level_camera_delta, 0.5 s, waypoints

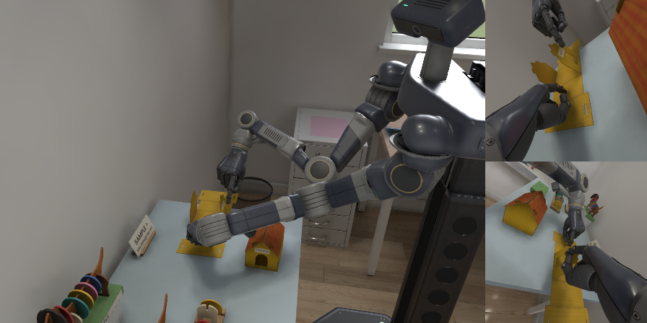R -8 731 1108, -6 99 -13, -43 -14 -89, 0, tips 32 78 95, 29 110 122, 5 40 64, -10 37 59, -22 37 55. L -89 799 907, -17 98 12, 19 15 -97, 0, tips 33 -78 95, 29 -110 121, 5 -40 64, -10 -38 59, -22 -37 54. Base. Camera 1600, 1 48 87, 100 -3 0

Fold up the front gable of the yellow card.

R452530507500516500500t501499499i500499500m500500501r500500500l500500500 L500503500498500500500t500500500i501505502m500500501r500500500l500501501 B500501500
